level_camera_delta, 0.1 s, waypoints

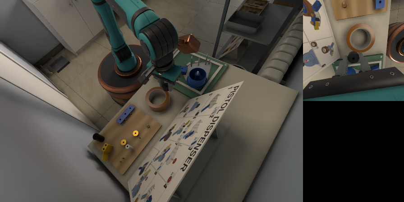R -32 489 324, -1 100 0, -82 0 58, 32. Camera 605, -17 87 47, 98 19 0

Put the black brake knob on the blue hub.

R548492523500467500469
